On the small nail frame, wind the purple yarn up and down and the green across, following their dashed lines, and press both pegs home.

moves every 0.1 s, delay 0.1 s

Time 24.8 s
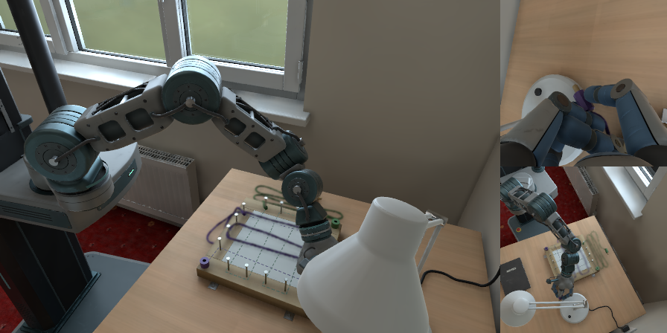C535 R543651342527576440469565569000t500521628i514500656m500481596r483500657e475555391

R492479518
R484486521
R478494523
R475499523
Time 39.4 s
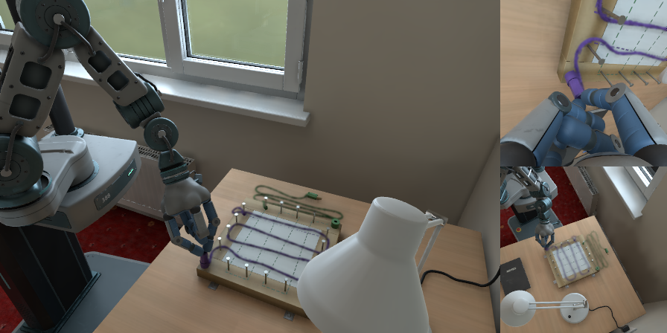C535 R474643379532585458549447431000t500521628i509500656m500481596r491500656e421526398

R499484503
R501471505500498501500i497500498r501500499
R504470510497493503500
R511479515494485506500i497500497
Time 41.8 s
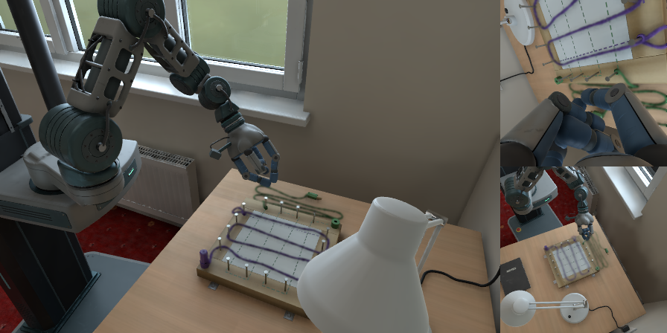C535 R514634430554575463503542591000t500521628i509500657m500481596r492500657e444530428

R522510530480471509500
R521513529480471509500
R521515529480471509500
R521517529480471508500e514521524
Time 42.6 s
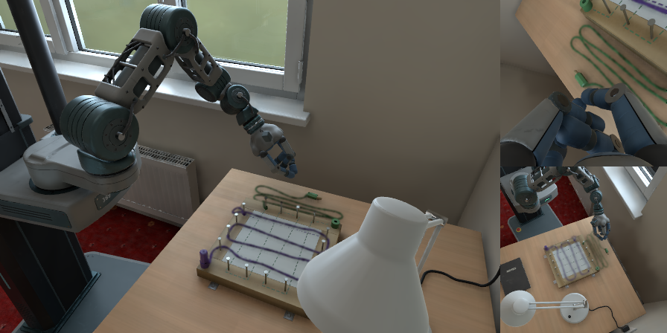C535 R530644453563571468438570535000t500521628i509500657m500481596r492500657e456544448

hold
hold
Ri507500500r492500500
hold
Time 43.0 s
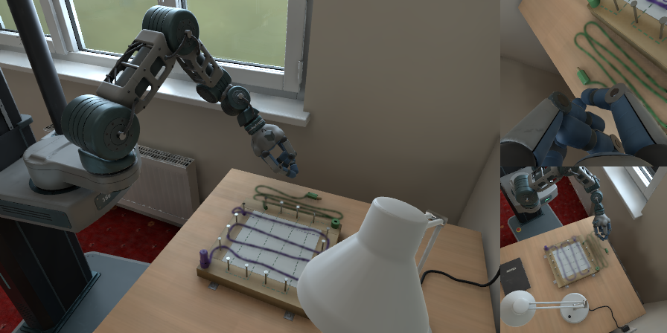C535 R531645454563571469437571532000t500521628i509500657m500481596r491500657e456545449

Ri508500501r492500501
Rr495500501
hold
hold
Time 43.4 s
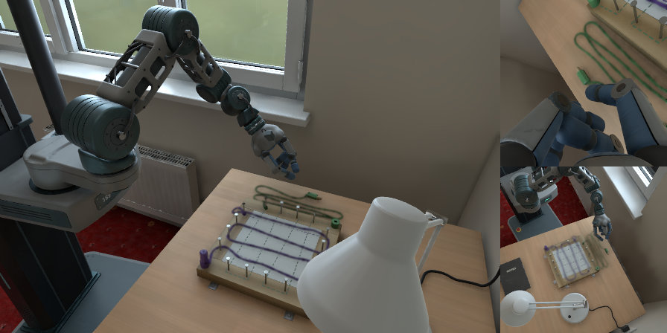C535 R531645454563571469437571532000t500521628i517500658m500481596r483500657e456545449

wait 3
R506506497
R514513493
R521519490500501500500
R524522490
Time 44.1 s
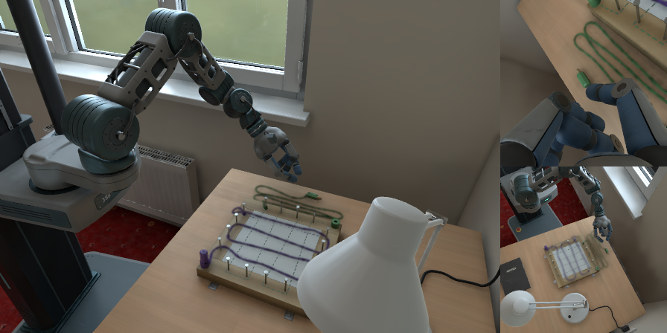C535 R534647452563571469437571532000t500521628i518500658m500481596r482500657e459547449

R520520491
R514516493
R509513495
R508512497
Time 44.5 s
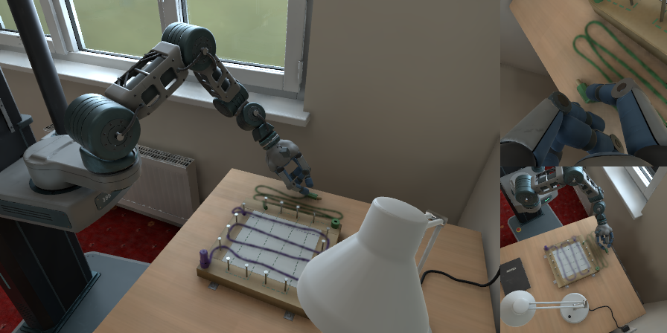C535 R542656448563571468437571532000t500521628i518500658m500481596r482500657e466554449

R507511497
R505510497
R503506498
hold
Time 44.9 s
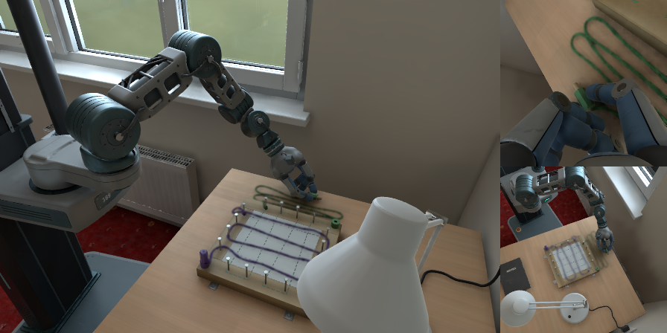C535 R545660447563571468437571532000t500521628i518500658m500481596r482500657e468559450

Ri501500500
hold
Ri502500501
Ri484500492r516500492
hold
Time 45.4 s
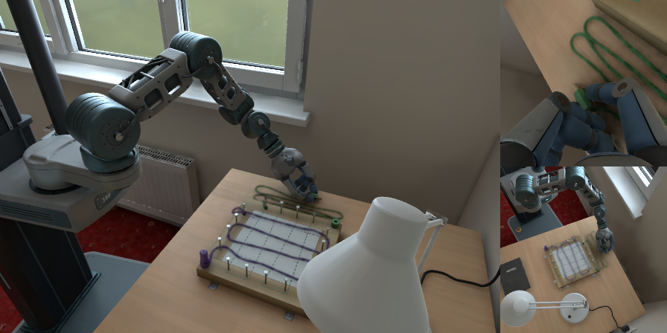C535 R545661447563571468437571532000t500521628i518500657m500481596r482500657e469559450

hold
hold
Ri486501493
Ri486501493
Ri487501493
Ri487501493
Ri487501493
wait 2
R499493500
R497485499500501500500
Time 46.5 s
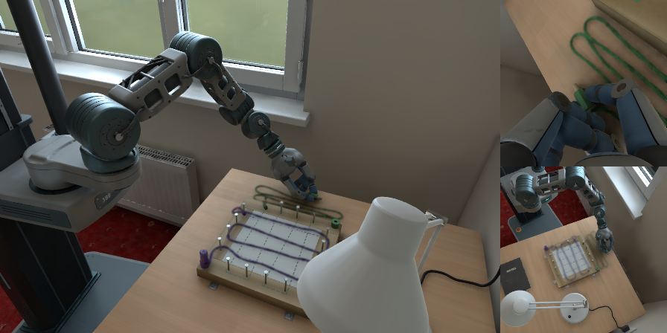C535 R545661447563571468437571532000t500521628i516500657m500481596r485500656e469559450

R492476498501502500500
R487473497501503501500
R480471497501505502500
R473473497501506502500
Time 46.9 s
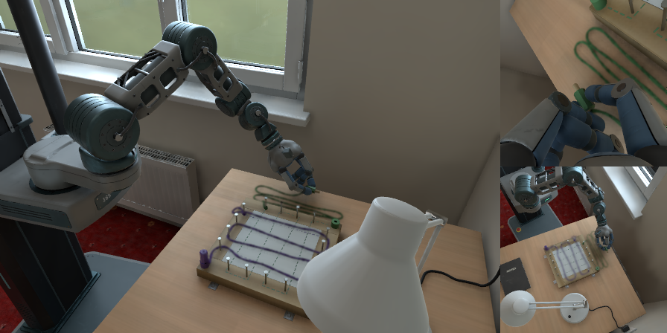C535 R542652446562571467438570534000t500521628i516500657m500481596r485500656e465552447

R465478496501507503500
R459484493501509503500e477480494
R457489491502509503500e478483493
R458493489502509503500e479484491
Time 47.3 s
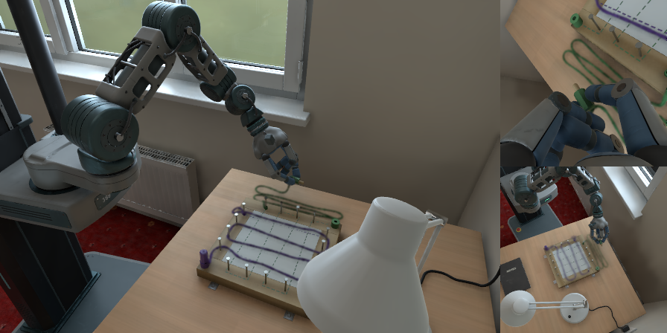C535 R528643444556574463439567542000t500521628i516500657m500481596r485500656e457541445

R464496486501507503500e483488490
R473499486500505502500
R485501490
hold
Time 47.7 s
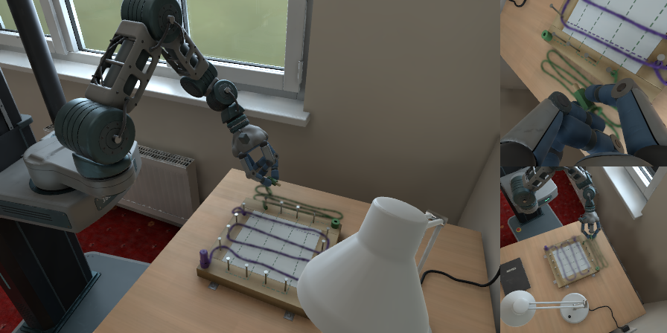C535 R513641439551576460441565549000t500521628i516500657m500481596r485500656e449536441

R499500500
hold
hold
R494501486
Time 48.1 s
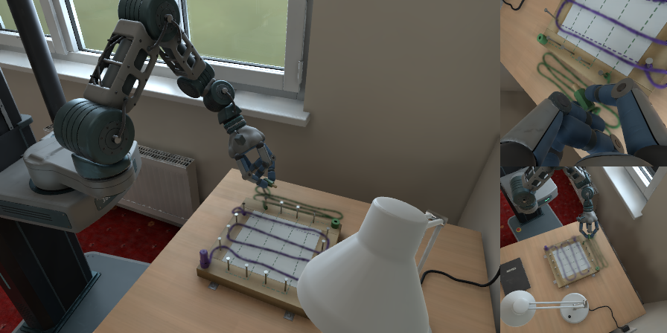C535 R512641438550576459442565549000t500521628i516500657m500481596r485500656e448535440

R488502471500501501500
R482501459500502501500
R480501455500504500500
R479501452500509500500
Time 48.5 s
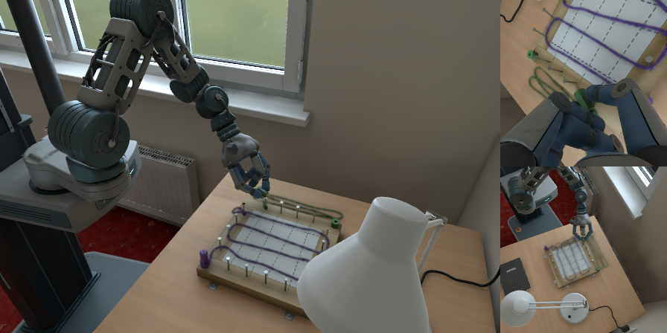C535 R506642426549577458442564550000t500521628i516500657m500481596r485500656e446533435

R478501450500514501500
R478500449500517501500
R477500449500517500500
R477500449500516500500e498497478
